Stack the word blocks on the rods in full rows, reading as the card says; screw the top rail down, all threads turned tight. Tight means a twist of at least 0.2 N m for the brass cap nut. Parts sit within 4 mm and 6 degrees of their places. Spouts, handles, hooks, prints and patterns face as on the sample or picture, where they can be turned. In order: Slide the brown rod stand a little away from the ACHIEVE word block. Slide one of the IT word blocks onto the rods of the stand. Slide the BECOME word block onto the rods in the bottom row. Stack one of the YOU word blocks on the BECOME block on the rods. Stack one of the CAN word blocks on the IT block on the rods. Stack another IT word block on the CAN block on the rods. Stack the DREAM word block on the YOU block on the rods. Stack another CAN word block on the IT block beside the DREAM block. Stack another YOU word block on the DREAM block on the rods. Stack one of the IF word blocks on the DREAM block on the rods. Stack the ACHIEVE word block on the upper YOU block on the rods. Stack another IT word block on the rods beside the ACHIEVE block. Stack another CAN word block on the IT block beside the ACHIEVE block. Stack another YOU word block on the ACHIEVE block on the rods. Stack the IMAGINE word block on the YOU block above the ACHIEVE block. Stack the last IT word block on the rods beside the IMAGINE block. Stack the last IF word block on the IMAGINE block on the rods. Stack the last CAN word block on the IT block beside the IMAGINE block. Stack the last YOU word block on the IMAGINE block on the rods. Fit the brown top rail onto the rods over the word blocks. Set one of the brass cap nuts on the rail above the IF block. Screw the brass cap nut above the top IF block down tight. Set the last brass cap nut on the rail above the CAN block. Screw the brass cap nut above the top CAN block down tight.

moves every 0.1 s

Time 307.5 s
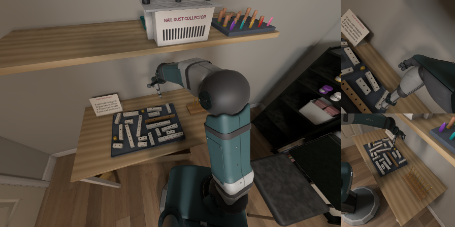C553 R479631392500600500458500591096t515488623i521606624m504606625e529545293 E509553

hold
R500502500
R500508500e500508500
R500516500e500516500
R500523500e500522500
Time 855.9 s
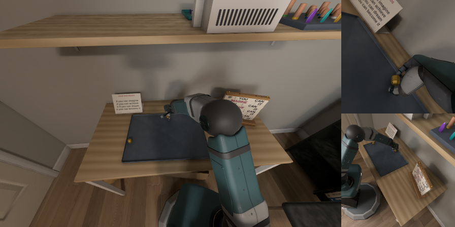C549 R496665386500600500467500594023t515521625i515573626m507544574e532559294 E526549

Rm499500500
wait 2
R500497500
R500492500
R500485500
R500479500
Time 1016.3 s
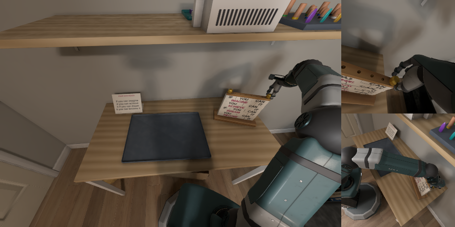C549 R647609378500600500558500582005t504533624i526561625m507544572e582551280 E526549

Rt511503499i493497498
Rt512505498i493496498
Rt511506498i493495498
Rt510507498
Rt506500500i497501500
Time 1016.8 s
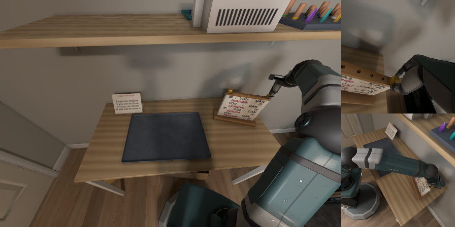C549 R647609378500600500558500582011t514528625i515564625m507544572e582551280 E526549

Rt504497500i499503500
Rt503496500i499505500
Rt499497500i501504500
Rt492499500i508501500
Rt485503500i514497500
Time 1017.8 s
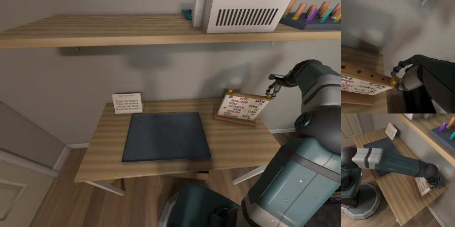C549 R647609378500600500558500582001t501535624i530558624m507544572e582551280 E526549

Rt507504500i496495499
Rt507503500i496496499
Rt508503499i495497498
Rt509503499i494497498
Rt510503499i493497498
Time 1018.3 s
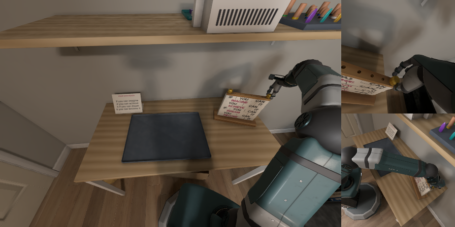C549 R647609378500600500558500582006t505532624i525561625m507544572e582551280 E526549

Rt511504499i493496498
Rt511506498i493495498
Rt511507498i495494498
hold
Rt505499500i499502500
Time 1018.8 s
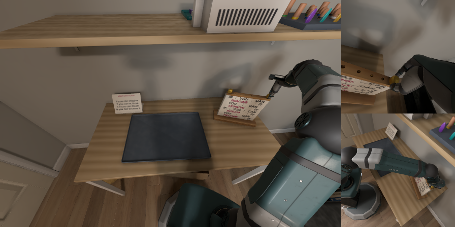C549 R647609378500600500558500582011t515528625i515564625m507544572e582551280 E526549

Rt503496500i499505500
Rt501496500
Rt495498500i505503500
Rt487501500i511499500
Rt483506500i515494500
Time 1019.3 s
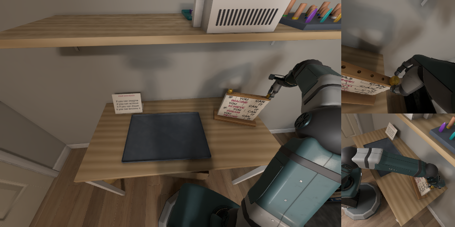C549 R647609378500600500558500582016t508525625i523568625m507544572e582551280 E526549

Rt487508500i512492500
Rt495509499i505492499
Rt503510499i498492499
Rt507509499i495491498
Rt508505500i496494499
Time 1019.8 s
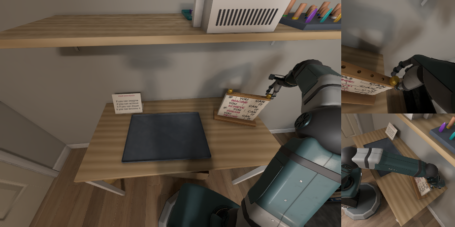C549 R647609378500600500558500582001t501536624i529558625m507544572e582551280 E526549

Rt507503500i496496499
Rt507503500i495496499
Rt508503499i494497498
Rt510503499i494497498
Rt511504499i493496498
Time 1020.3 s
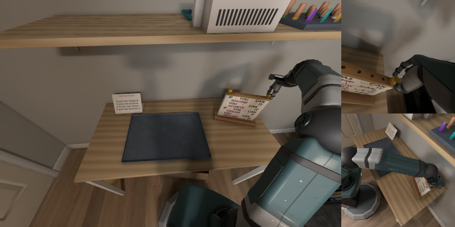C549 R647609378500600500558500582006t504532625i524562625m507544572e582551280 E526549

Rt512505498i493495498
Rt511506498i494494498
Rt510507498
Rt506500500i498501500
Rt504497500i499504500
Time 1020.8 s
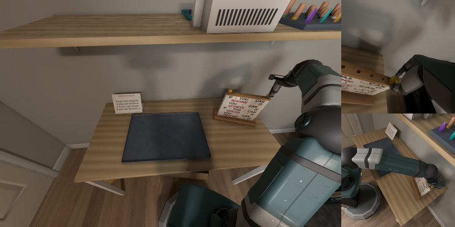C549 R647609378500600500558500582012t515528625i515565625m507544572e582551280 E526549

Rt503496500i499505500
Rt498497500i503504500
Rt490500500i509501500
Rt484504500i514496500
Rt484508500i514492500
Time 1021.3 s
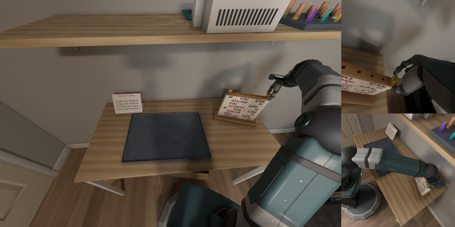C549 R647609378500600500558500582016t507526625i524568625m507544572e582551280 E526549

Rt492508499i508492499
Rt500509499i500492499
Rt506509499i495491498
Rt507508499i495492498
Rt507504500i496495499
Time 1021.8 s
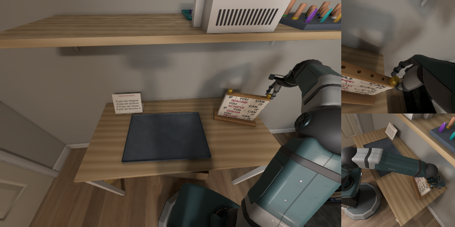C549 R647609378500600500558500582001t501535624i529558625m507544572e582551280 E526549

Rt507503500i496496499
Rt508503500i495497499
Rt509503499i494497498
Rt510503499i493497498
Rt511504498i493496498
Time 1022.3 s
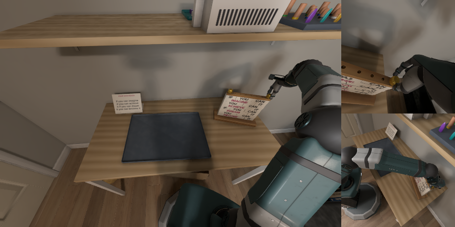C549 R647609378500600500558500582008t507530625i522563625m507544572e582551280 E526549

Rt512506498i494495498
Ri496494498
Rt509508498
Rt504498500i498503500
Rt503495500i498505500
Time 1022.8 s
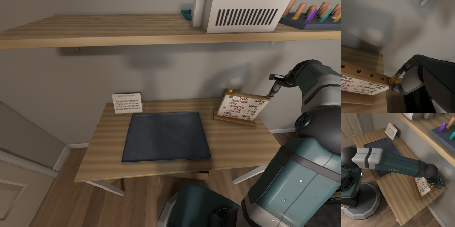C549 R647609378500600500558500582013t515527625i515566625m507544572e582551280 E526549

Rt501496500i500505500
R500500500t493498500i506502500
Rt486503500i513498500
Rt483507500i515493500
Rt489509500i511492500
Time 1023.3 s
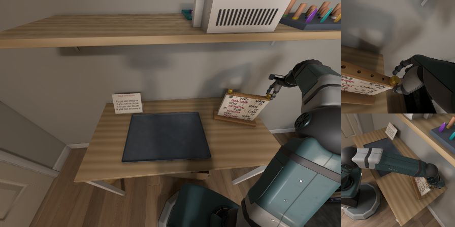C549 R647609378500600500558500582012t501528625i529565625m507544572e582551280 E526549

Rt497509499i503492499
Rt505509499i497492498
Rt507509499i494491498
Rt507504500i496495499
Rt507503500i496496499
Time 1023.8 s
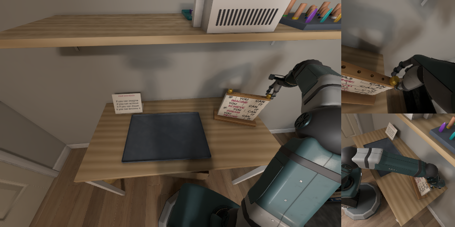C549 R647609378500600500558500582001t501535624i528559625m507544572e582551280 E526549

Rt508503500i496496499
Rt509503499i495497498
Rt510503499i493497498
Rt511504498i493496498
Rt512505498i493495498
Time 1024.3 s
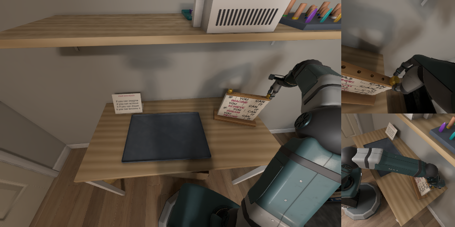C549 R647609378500600500558500582009t507530625i522563625m507544572e582551280 E526549

Rt511507498i495494498
Rt509508498
Rt505499500i498502500
Rt504496500i499505500
Rt503496500i499505500
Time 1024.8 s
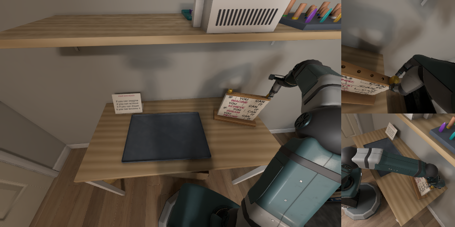C549 R647609378500600500558500582015t516526625i515567625m507544572e582551280 E526549

Rt496497500i503503500
Rt488501500i510499500
Rt484505500i515495500
Rt486508500i514493500
Rt493509500i506492500
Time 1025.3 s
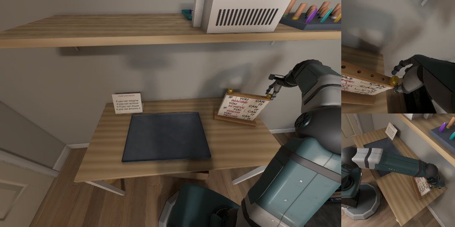C549 R647609378500600500558500582010t499529625i531564625m507544572e582551280 E526549

Rt501509499i499492499
Rt507510499i495491498
Rt508506499i495493498
R500500500i496495499
Rt507503500i495496499
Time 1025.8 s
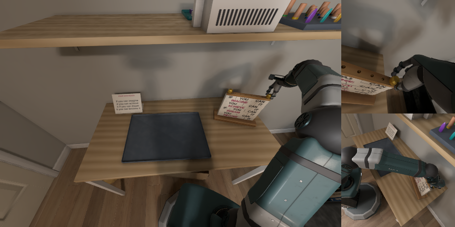C549 R647609378500600500558500582002t502535624i528559625m507544572e582551280 E526549

Rt509503499i495497498
Rt510503499i494497498
Rt511504499i493497498
Rt511505498i493496498
Rt511506498i494495498
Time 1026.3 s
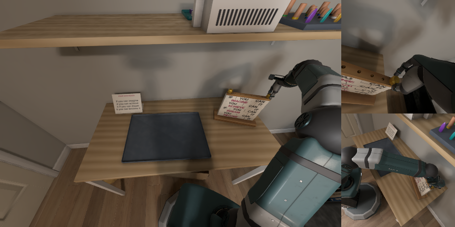C549 R647609378500600500558500582010t510529625i519564625m507544572e582551280 E526549

Rt510507498
Rt506500500i497501500
Rt504497500i498503500
Rt503496500i498505500
Rt499497500i501504500
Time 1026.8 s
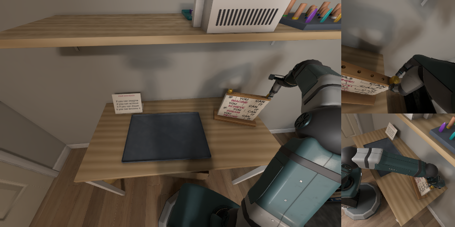C549 R647609378500600500558500582016t516525625i515568625m507544572e582551280 E526549

Rt492499500i508501500
Rt485503500i514497500
Rt484507500i515493500
Rt490508500i510492500
Rt498509499i502492499
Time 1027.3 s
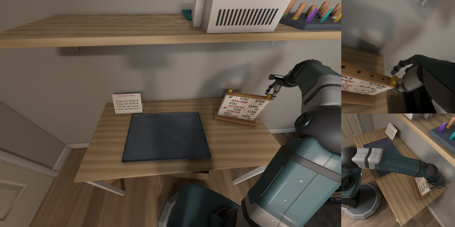C549 R647609378500600500558500582008t499531625i532562625m507544572e582551280 E526549

Rt505510499i496491498
Rt507509499i494491498
Rt507504500i496495499
Rt507503500i496496499
Rt508503499i495497498
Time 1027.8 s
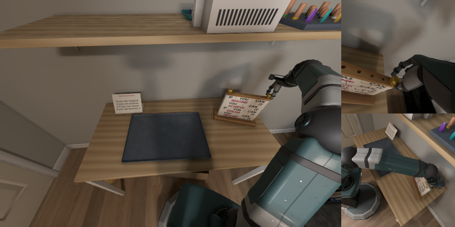C549 R647609378500600500558500582002t502535625i528559625m507544572e582551280 E526549

Rt509503499i494497498
Rt510503499i493497498
Rt511504499i493496498
Rt511506498i493495498
Rt511507498i495494498
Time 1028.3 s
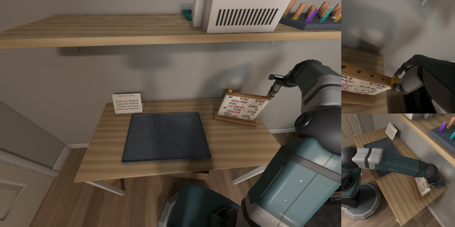C549 R647609378500600500558500582011t511529625i517564625m507544572e582551280 E526549

hold
Rt504499500i498502500
Rt503496500i499505500
Rt501496500
Rt495498500i505503500
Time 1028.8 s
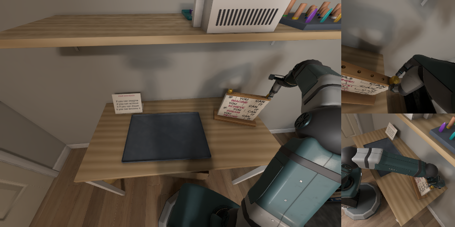C549 R647609378500600500558500582017t516525625i515569625m507544572e582551280 E526549

Rt488501500i512499500
Rt484506500i516494500
Rt487508500i512492500
Rt495509499i505492499
Rt503509499i498492499
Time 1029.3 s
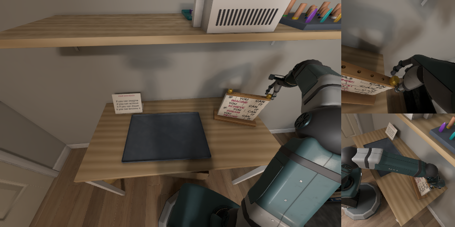C549 R647609378500600500558500582004t499533625i532560625m507544572e582551280 E526549

Rt507509499i495491498
Rt507505500i495494499
Rt507504500
Rt507503499i495496498
Rt508503499i494497498
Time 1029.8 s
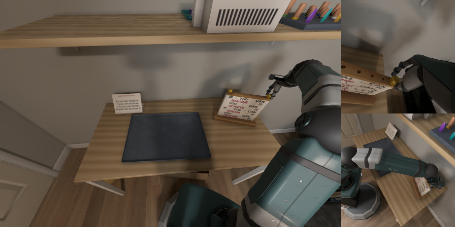C549 R647609378500600500558500582003t503534624i527560625m507544572e582551280 E526549

Rt510503499i493497498
Rt511504499i493497498
Rt512505498i493496498
Rt512506498i494495498
Rt510507498
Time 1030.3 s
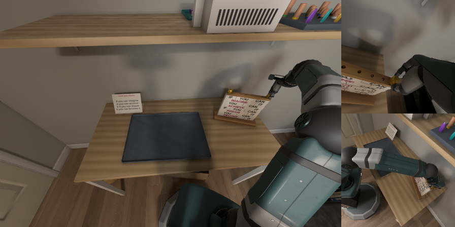C549 R646609378500600500558500582010t512529624i517564625m507544572e582551280 E526549

Rt506499500i497501500
Rt504497500i498504500
Rt503496500i499505500
Rt498497500i503504500
Rt490499500i509501500
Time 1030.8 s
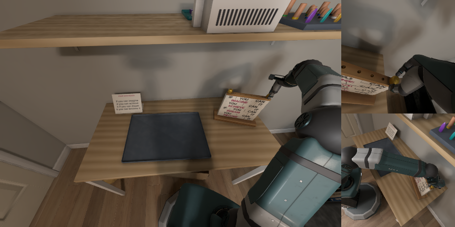C549 R647609378500600500558500582017t515525625i517569625m507544572e582551280 E526549

Rt484504500i514496500
Rt484508500i514493500
Rt492509500i508492500
Rt500509499i500492499
Rt506509499i495491498
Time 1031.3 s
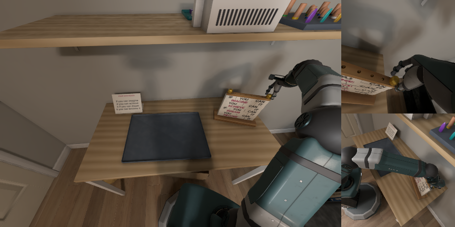C549 R647609378500600500558500582002t500535624i530560625m507544572e582551280 E526549

Rt507508499i495492498
Rt507504500i496495499
Rt508503500i496496499
Rt509502499i495496498
Rt510502499i494496498
Rt511503499i493497498
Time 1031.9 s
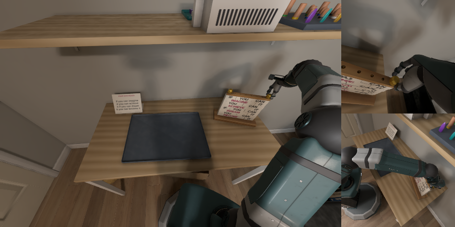C549 R646609378500600500558500582005t503533624i525561625m507544572e582551280 E526549

Rt512504499i493496498
Rt512505499i493495498
Rt512506498
hold
Rt506498500i498503500
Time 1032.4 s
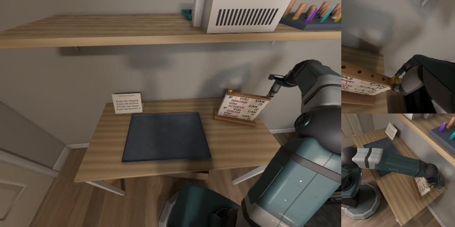C549 R646609378500600500558500582011t513529624i516564625m507544572e582551280 E526549

Rt505495500i499506500
Rt502496500i500505500
Rt493498500i506502500
Rt486503500i512498500
Rt483507500i515494500
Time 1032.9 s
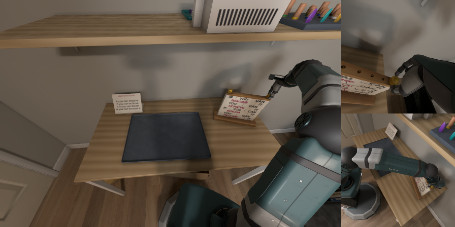C549 R647609378500600500558500582017t509525624i521569625m507544572e582551280 E526549

Rt489508500i511492500
Rt497509500i504492499
Rt504509500i497491499
Rt507509499i494491498
Rt507505500i495494499
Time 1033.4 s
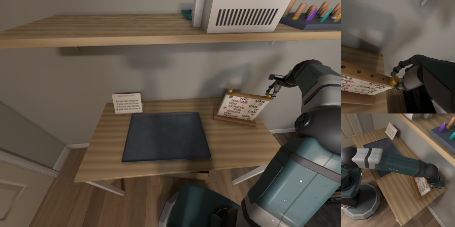C549 R647609378500600500558500582001t501535625i529558625m507544572e582551280 E526549

Ri496495499
Rt507503499i496496498
Rt508503499i495496498
Rt510503499i495497498
Rt510503499i494497498
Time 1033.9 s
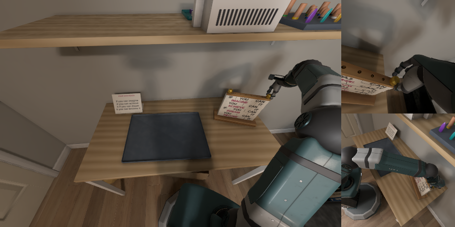C549 R646609378500600500558500582004t503533624i525560625m507544572e582551280 E526549

Rt511504499
Rt511504499i495496498
R501500499
Rt507505499i498495498
Rt505500500i499500499
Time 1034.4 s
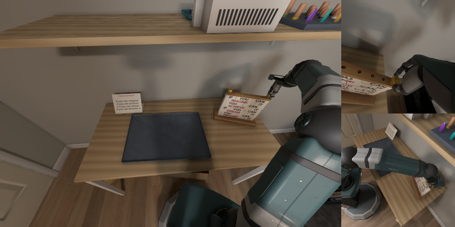C549 R646609378500600500557500582009t508530624i520564625m507544572e582551280 E526549

Rt503495500i500505500
Ri500506500
Rt503496500i499504500
Rt503498500i497502500
Rt504499500
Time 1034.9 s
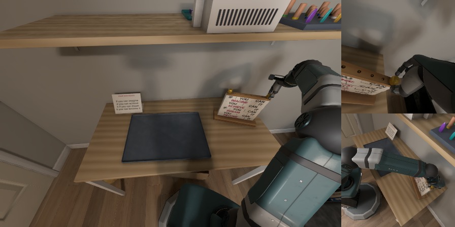C549 R647609378500600500558500582018t513524624i517570625m507544572e582551280 E526549

Rt501500500i499500500
Rm500500501
Rt501499501i498500501m499499502
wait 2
Rt501496501i500505501m500500503
Rt501486502i501513502m499506525
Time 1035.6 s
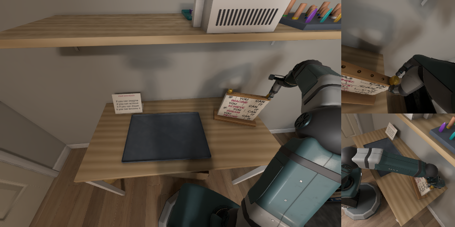C549 R647609378500600500558500582022t515521625i515573626m506543576e582551280 E526549

Rt500473500i501525500m498530545
Rt500470498i503524499m498554545
Ri504517498m499550526
Rt500489497i503509498
Ri503507498m500515500
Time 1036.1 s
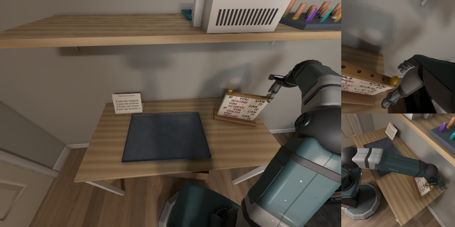C549 R647609378500600500558500582095t515490624i519601625m504598626e582551280 E526549

Rm500510499
R500500500500499499500t500507501i501497500m500496499
R499500501498493496500t500516501i500485501m500489500
R498500501496487491500t500515501i500485501m500488500
R497501501495483489500t500512500i500488500m500488500
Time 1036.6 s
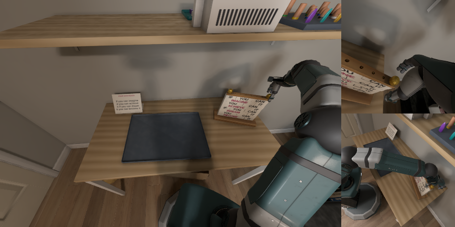C549 R646609378508600497547499588073t515503624i521590626m504592625e582551280 E526549

R497501501495482488500t500512500i500489500m500488500
R497500501495483488500t500513500i500489500m500488500
R497500500496485489500t500512500i500488500m500488500
R498501500497490493500t500510500i500488500m500488500
Rt500501500i500499500m500499500
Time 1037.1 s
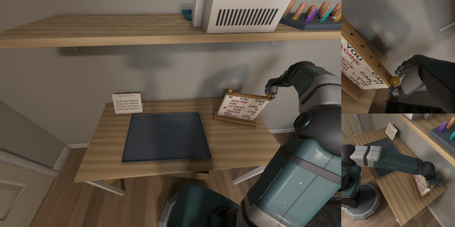C549 R646609378527596494524500597038t515520625i521573626m504573625e580550279 E526549

Rt500503499i500497499m500499499
Rt500502500i500496500m500496500
Rt500507500i500491500m500491500
Rt500511500i500489500m500489500
Rt500511500i500488500m500488500
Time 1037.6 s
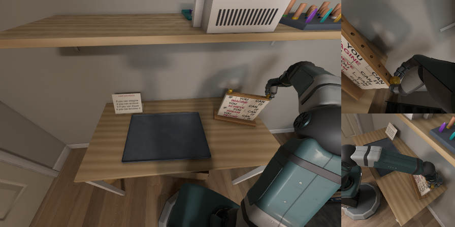C549 R646609378527596494524500597023t515527624i521564626m504565625e580550279 E526549

Rt500510500i500495500m500495500
Rt500498500i500500499m500498500
R500500500t501511496i500491497m500497498
Rt503524491i499482494m501493496
Rt504535485i499476490m501489495
Rt504535485i499476490
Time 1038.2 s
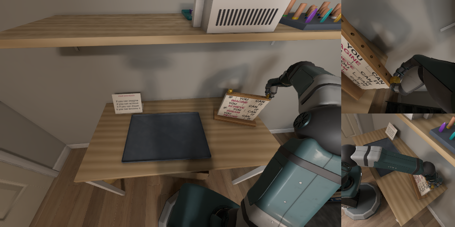C549 R646609378526596494524500597018t514529624i521562626m504561625e580550279 E526549

Rt505535485i499476490m500489496
Rm500488495
Ri493481492
Rt506531487i491488495
Rt507529488i492489495
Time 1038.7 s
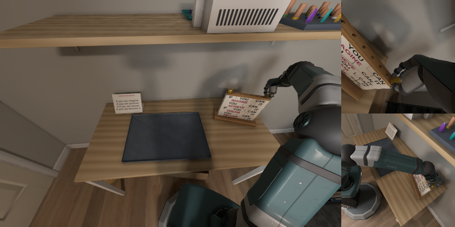C549 R645609378526596494524500597015t512530624i524556624m503562626e580550279 E526549

Rt508527490i496488495m502488495
Rt508526491i498489496m502489495
Rt507524492i499490496
Rt507523492m502490495
R505499499501504502500t507522492i498491496
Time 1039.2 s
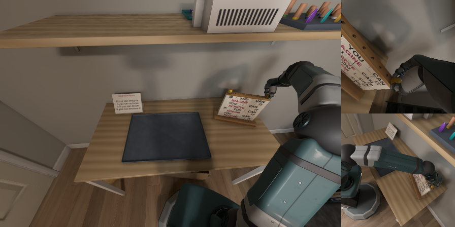C549 R645609378526596494523500597016t514529624i522558625m503562626e580550279 E526549

R505499499502509506500t506523492i498490496
R506499499503512508500t506525491i498488495m501489495
R506499499503512508500t506528489i498486494m501488494
R505499499504512508500
R505499498504513508500t507529489i497485494
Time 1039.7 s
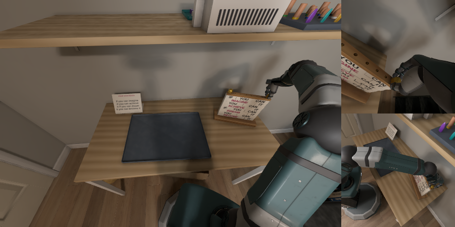C549 R645609378513599495540500592016t514530624i523558624m503562625e581551280 E526549

R505499498504513508500t507530488m501487494
R506499498505513508500
R506499497505514508500
R506499496505514508500t502526489
R505499496506513507500m502486494
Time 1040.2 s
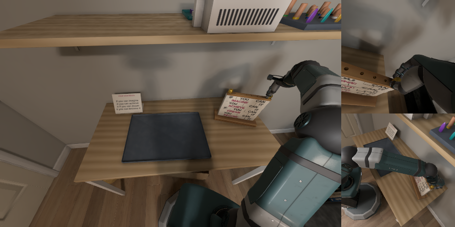C549 R646609378498600501560500580013t518532624i521557625m503563625e582551279 E526549

R505499496506513507500
R505499496506513507500t501525490i499487494
R505500496506513507500
R504499495507513507500
R504499495507513506500
